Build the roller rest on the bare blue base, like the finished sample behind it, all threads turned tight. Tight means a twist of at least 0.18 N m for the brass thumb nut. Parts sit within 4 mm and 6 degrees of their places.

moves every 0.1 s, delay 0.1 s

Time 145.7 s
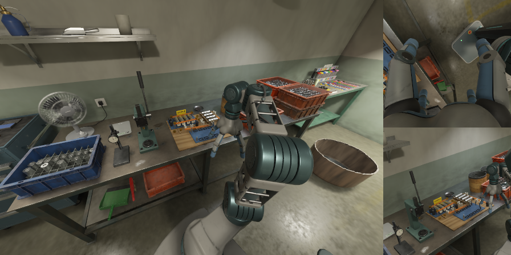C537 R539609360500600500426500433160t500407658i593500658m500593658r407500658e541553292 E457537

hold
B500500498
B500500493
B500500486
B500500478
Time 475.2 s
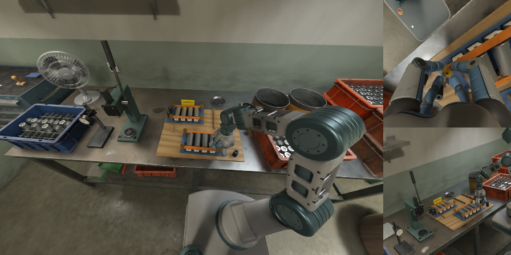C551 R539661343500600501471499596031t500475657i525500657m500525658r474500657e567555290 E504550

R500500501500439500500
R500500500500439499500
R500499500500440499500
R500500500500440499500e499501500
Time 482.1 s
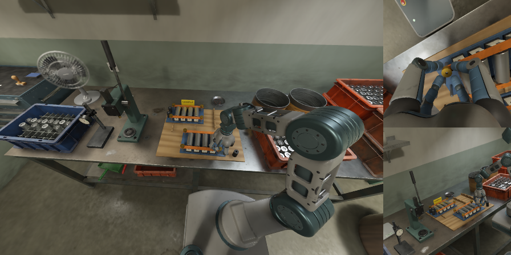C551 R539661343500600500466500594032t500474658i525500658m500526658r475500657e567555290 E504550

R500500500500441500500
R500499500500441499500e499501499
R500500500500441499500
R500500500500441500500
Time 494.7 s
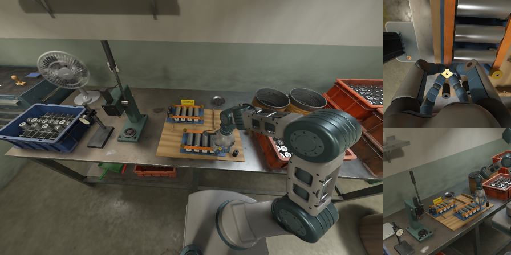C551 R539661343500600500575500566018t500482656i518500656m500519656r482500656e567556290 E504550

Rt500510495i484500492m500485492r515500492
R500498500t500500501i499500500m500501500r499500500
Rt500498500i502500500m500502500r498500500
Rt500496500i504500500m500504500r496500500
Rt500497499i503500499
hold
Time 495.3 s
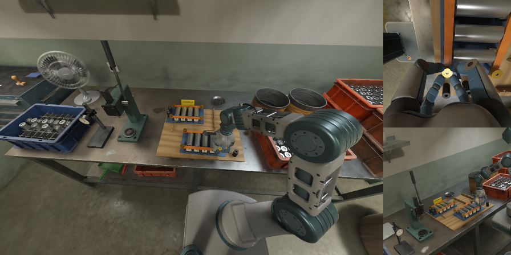C551 R539661343500600500576500565024t500479657i522500657m500522657r478500657e567556290 E504550

Rt500498500i502500500r498500500
Ri502500501m500502501
Rt500498501i502500501r498500501
hold
R501498501t500497500i503500500m500503500r497500500
R503490502500499500500t500497500m500503500r497500500
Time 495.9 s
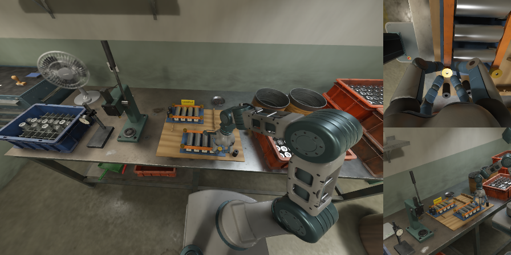C551 R539660343500600500576500565031t500475657i525500657m500525657r475500657e567556290 E504550

R506481505500497500500r498500500
R518483514500493500500
R530490525500490500500
R538496531500488500500
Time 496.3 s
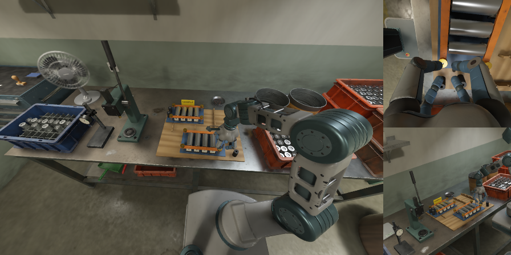C551 R547654349500600500570500572035t500473657i527500657m500527657r473500657e571555290 E504550

R538500531500487500500
R531508524500489499500
R521515517501492499500
R510513508
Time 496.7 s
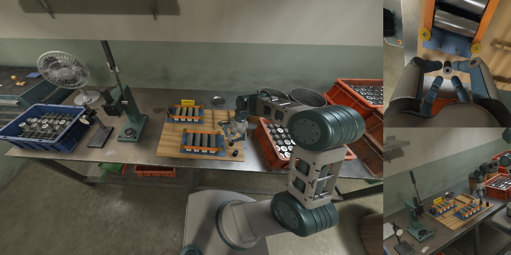C551 R559656359500600500558500581036t500473657i527500657m500527657r473500657e573557296 E504550

R503507502
hold
R499501500500500500500
hold
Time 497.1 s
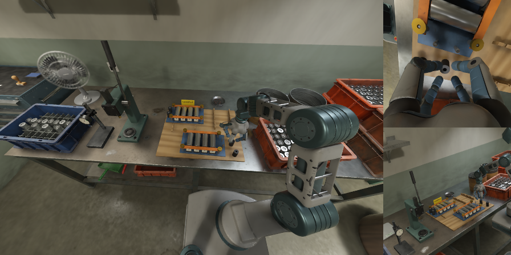C551 R560659360500600500557500582036t500473657i527500657m500527657r473500657e574559298 E504550

hold
hold
R503508497
R506516495
R505518496
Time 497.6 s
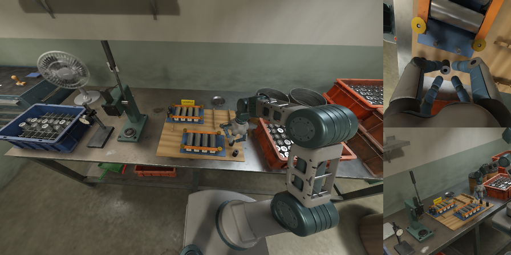C551 R561661360500600500557500582036t500473657i527500657m500527657r473500657e574559299 E504550

R501514499
R499508500
hold
hold
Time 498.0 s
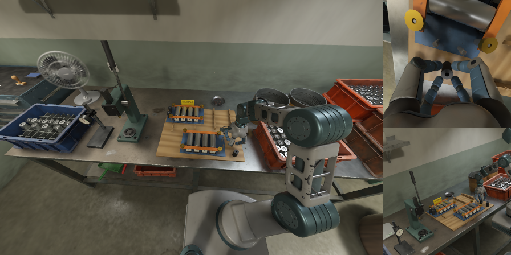C551 R562666359500600500557500582036t500473657i527500657m500527657r473500657e574560300 E504550

hold
Rt500504500i496500500m500495500r505500500
hold
Rt500504500i496500500
Rt500504500i496500500m500495500r505500500
Rt500504500i496500500m500495500r505500500
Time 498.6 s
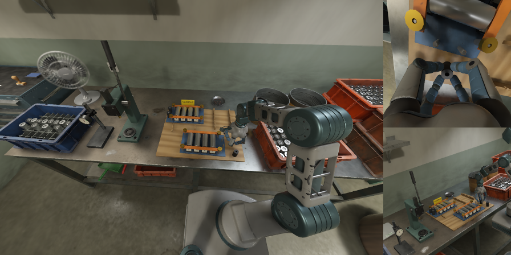C551 R562666359500600500557500582026t500477657i523500657m500522657r478500657e574560300 E504550

Rt500504500i496500500m500495500r505500500
Rt500505498i492500497m500492497r508500497
Rt500516491i474500485m500474485r526500485
Rt500527482i460500470m500460469r540500469
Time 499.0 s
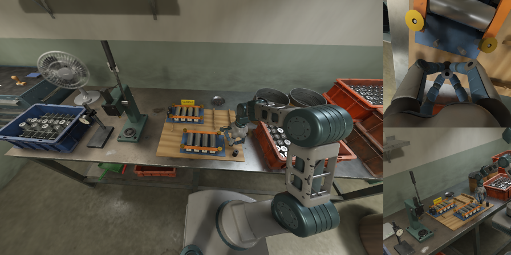C551 R562666359500600500557500582022t500479657i521500658m500520658r480500658e574560300 E504550

Rt500529480i457500465m500456464r544500464
R500494500i458500466
R500484500t500528482
R499473500500499500500
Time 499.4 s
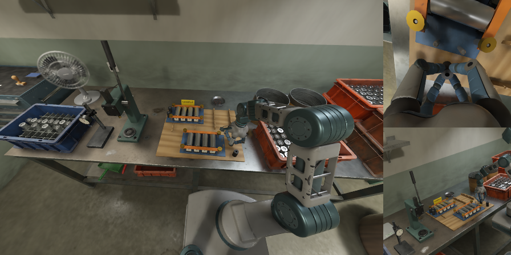C551 R562664359500600500557500582019t500481656i519500656m500519657r482500657e574560300 E504550

R496464501500497500500e501493488
R485465505500492500500e497496492
R470476510500486500500
R465489512499484500500
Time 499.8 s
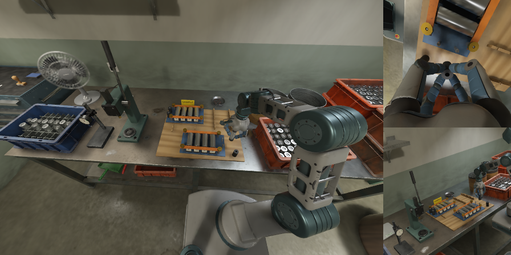C550 R557651361500600501550499587019t500481656i519500656m500519657r482500657e574557296 E504550

R472498510499488500500
R484502505500493500500
R493504502
R498503501
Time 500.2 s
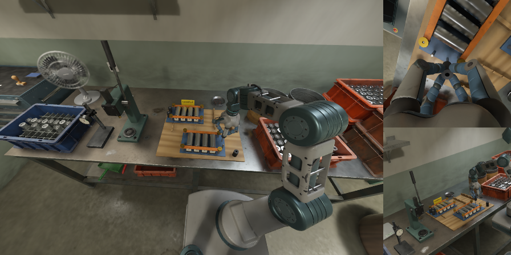C551 R547650364500600500536500593019t500481656i519500656m500519657r482500657e569558300 E504550

R500502500
hold
hold
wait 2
R500501500502500499500
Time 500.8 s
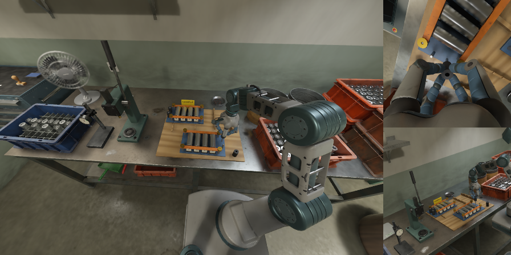C551 R547651364500600500536500593019t500481656i519500656m500519657r482500657e569558300 E504550

R500502499503500498500
R500502499
R500503500501500499500
R500505500
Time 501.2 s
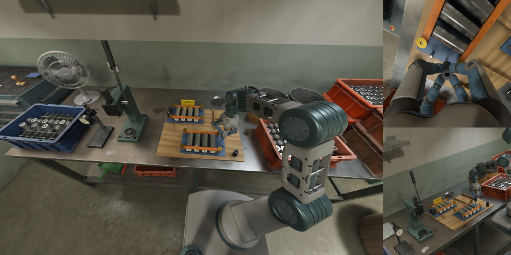C551 R547651364502600503536497593019t500481656i519500656m500519657r482500657e569558299 E504550

R500506500
R500506500t500527483m500457464
R500506500
hold
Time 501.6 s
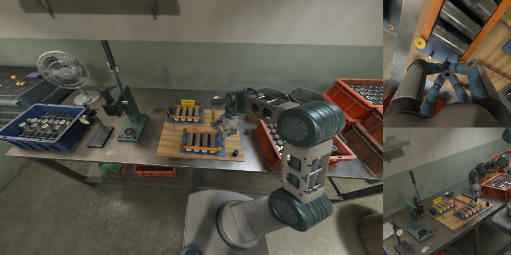C551 R547654364502600503535496593019t500481656i519500656m500519657r482500657e568558300 E504550

hold
hold
R501507500
R500514500
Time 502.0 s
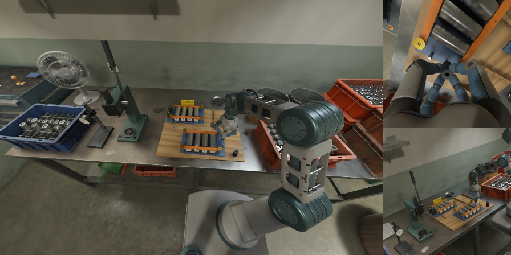C551 R547654364502600503535496593019t500481656i519500656m500519657r482500657e568558300 E504550

R500517500
R500516500
R500514500
R500510500
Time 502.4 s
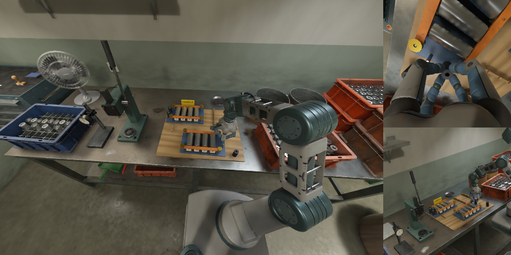C551 R547661364502600503535496593019t500481656i519500656m500519657r482500657e567560303 E504550

R500505500
hold
hold
hold
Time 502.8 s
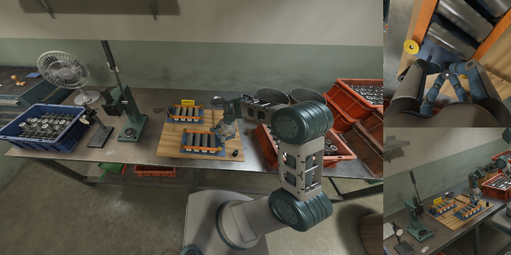C551 R547664364502600503535496593019t500481656i519500656m500519657r481500657e567561304 E504550

Rt500514493i476500486m500475485r525500485
Rt500499500i499500500m500499500r499500500
Rt500498500i502500500m500502500r498500500
Rt500496500i504500500m500504500r496500500
Ri504500499m500504499r497500499
hold
Rt500499500i502500500m500504500r496500500
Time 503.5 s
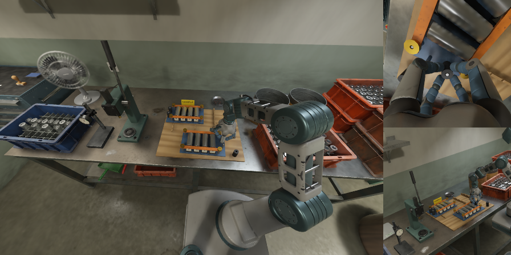C551 R547664364502600503535496593028t500477656i524500657m500523657r477500657e567561303 E504550

Rt500498501i502500501
Rt500497501i502500501r497500501
hold
hold
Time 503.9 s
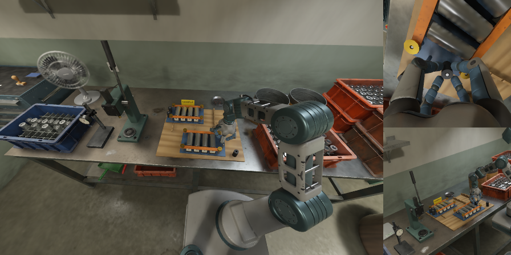C551 R547664364502600503535496593033t500474657i526500657m500526657r474500657e567561303 E504550

R500488500t500501500i497500499m500497499r503500499
R502477497499498500500t500506498i491500496m500491496r509500496
R511476483499493500500t500502499i496500498m500496498r505500498
R521484468499489501500t500506497i490500496m500490496r510500496
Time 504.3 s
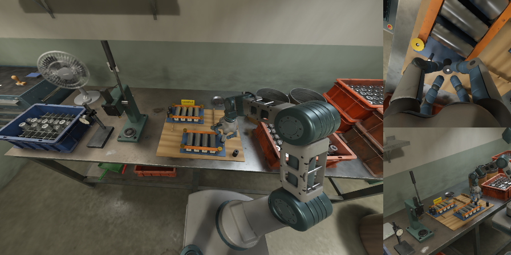C551 R548658362502600503533497594026t500477656i522500655m500522655r478500656e568559301 E504550

R527491458498485501500t500499501i502500501m500501501r499500501
R527497456497484501500t500503499i496500499m500496499r504500499
R521505465498487501500t500496502i507500503m500507503r493500503
R515510475498492500500t500497502i506500503m500506503
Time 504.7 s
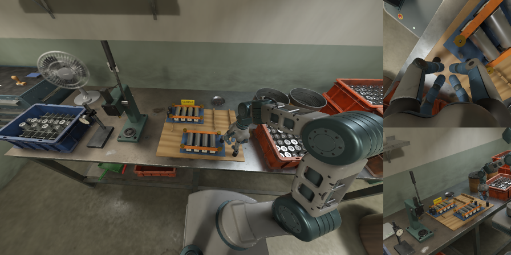C551 R559655345500600501513499599021t500478656i519500654m500519655r482500655e574553286 E504550

R508510488499496500500
R503506497
hold
R500501500
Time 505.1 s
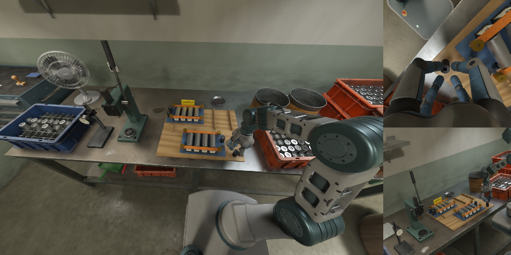C551 R562658341500600500507500600031t500475658i525500657m500525657r476500657e576553282 E504550

hold
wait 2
R504508500e499505503
R507516500e499507506
R505517499499500500500e499506508
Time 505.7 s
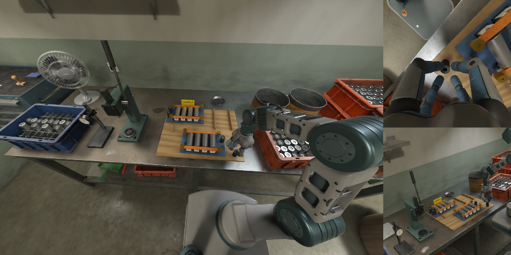C551 R563661341500600500507500600031t500475658i525500657m500525657r476500657e576554284 E504550

R501514500
R500508501
hold
hold
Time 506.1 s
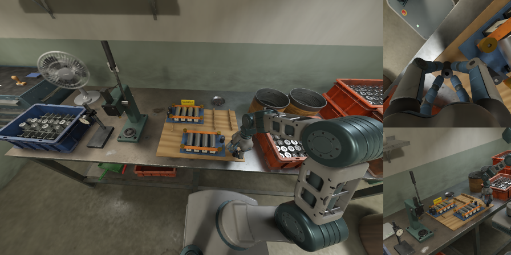C551 R564666341500600499507501600031t500475658i525500657m500525657r475500657e576556286 E504550

hold
Rt500506500i495500500m500495500r504500501
hold
Rt500506500i495500500m500495500r504500500
Rt500502499i499500499m500498499r502500499
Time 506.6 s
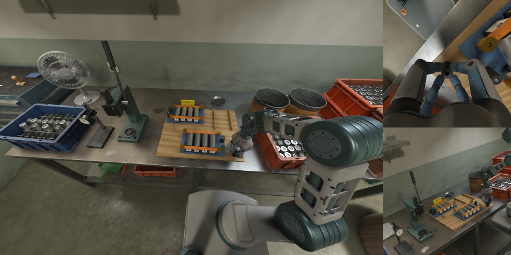C551 R564666341500600499507501600025t500478658i522500658m500523658r477500658e576556286 E504550

Rt500513493i481500490m500480490r520500490
Rt500525484i465500476m500464475r536500476
Rt500532478i456500465m500454464r545500464
Ri457500466m500455464r544500465
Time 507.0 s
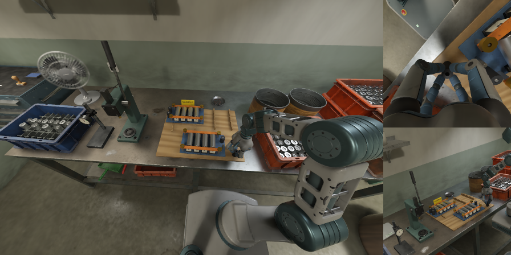C551 R564666341500600499507501600021t500481656i520500656m500521657r480500657e576556286 E504550

R500494500500499500500t500529481r543500466
R499485501500498500500i458500467
R492476505501496500500
R482471510501492500500
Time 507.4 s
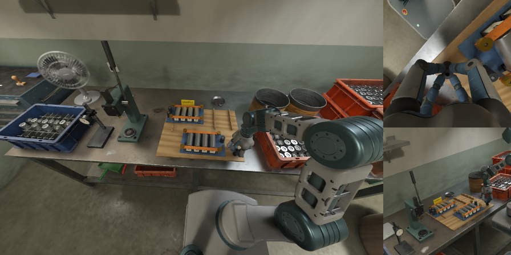C551 R563661341500600499505501600021t500482656i520500656m500521657r480500657e576555285 E504550

R473471515500489500500
R467475519500488500500
R469483519500490500500
R476492514500492499500
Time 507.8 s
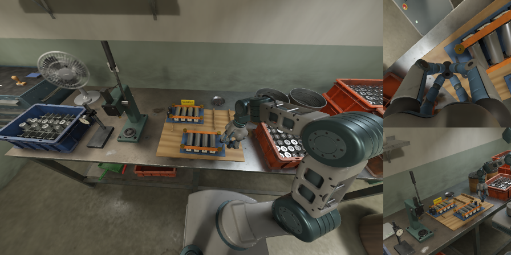C551 R550649349500600500488500599021t500482656i520500656m500521657r480500657e573553287 E504550

R485499509
R493503504500498500500
hold
R500502500
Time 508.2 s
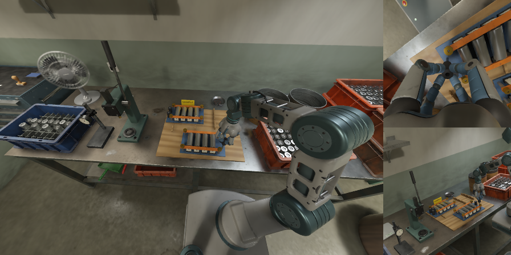C551 R546650351501600500484500599021t500482656i520500656m500521657r480500657e571554290 E504550

hold
hold
hold
hold
R500501498502501500500t500528482i458501468r543501466
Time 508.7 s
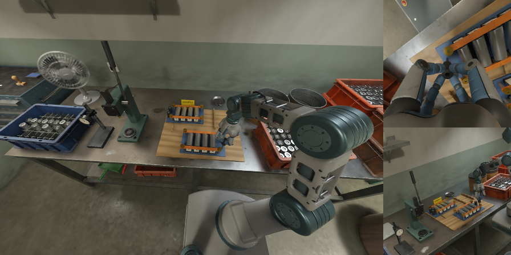C551 R546650351500600500484500599021t500482656i520500656m500521657r480500657e570554291 E504550

R500502497504501500500i458501468r543501466
R500502497i458501468r543501466
R500503499i458501467m500455463r543501465
R500505501i458502467r543502465
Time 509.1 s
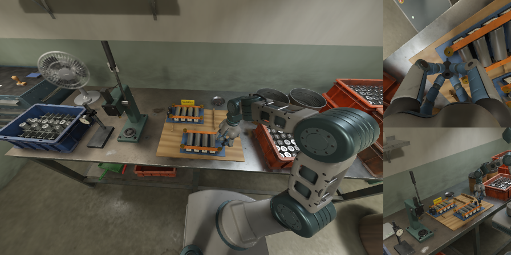C550 R546651350500600504485497599021t500482656i520500656m500521657r480500657e571553289 E504550

R500506500i458502467r543502465
R500506500i458502468r543502466
R500506500i458502468r543502466
Ri458502468r543502466
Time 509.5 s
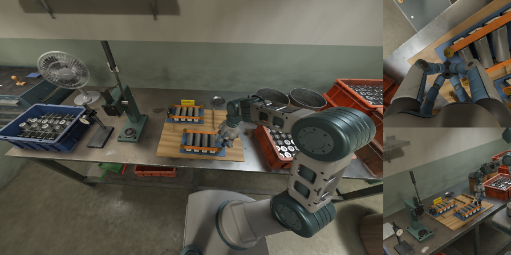C551 R546654350500600503485497599021t500482656i520500656m500521657r480500657e570554290 E504550

Ri458502467r543502466
Ri458502468r543502466
Ri458502468r543502466
R500501500i458502468r543502466
R500507500i458502468r543502466
R500513499i458502468r543502466
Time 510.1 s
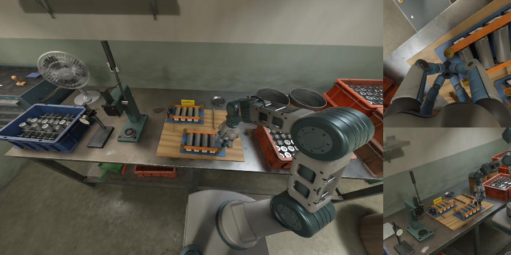C551 R546654350500600504485497599021t500482656i520500656m500521657r480500657e570554290 E504550

R500517499i458502467r543502465
R500517500i458502467m500454462r543502465
R500514500i458502467r543502465
R500510499i458502467r543502465e498506502
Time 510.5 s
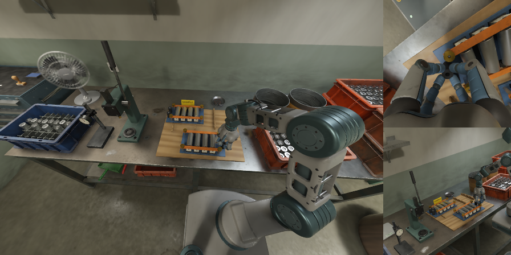C551 R546661350500600503485497599021t500482656i520500656m500521657r480500657e569556292 E504550

Ri458503467r543503465
Rt500527483i458503468r543503466
R500500500i458503468r543503466
Ri458503468r543503466
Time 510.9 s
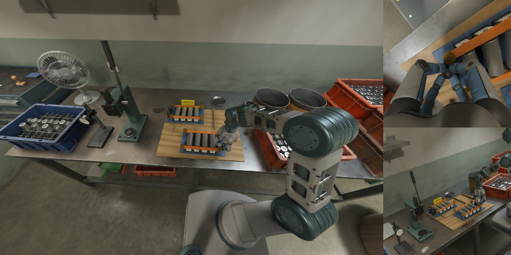C551 R546663350500600504485497599021t500481656i520500656m500521657r480500657e568557293 E504550

Rt500521488i466502478m500463474r535502476
Rt500507497i488501494m500486493r513501494
Rt500499500i501500500m500501500r499500500
Rt500497500i503500500m500503500r497500500
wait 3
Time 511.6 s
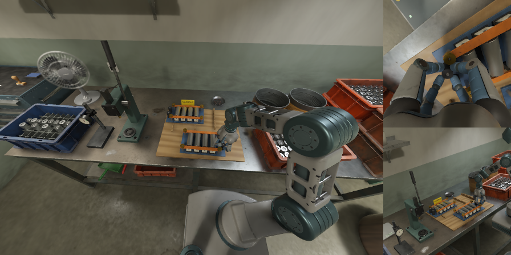C551 R546663350500600503485497599027t500478656i523500657m500525658r477500657e569557293 E504550

hold
R497486499t500489500i510500500m500509500r490500500
R492471498t500488501m500510500
R479460495i510500501r490500501
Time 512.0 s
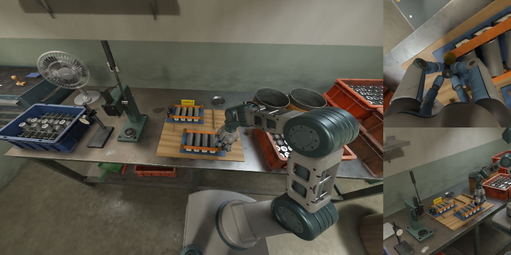C551 R545659350500600504485497599036t500473656i527500657m500528658r473500657e569555290 E504550

R468456492499500500500
R461454491498500500500
R459454490498500500500t500499500r499500500
R459453490498500500500
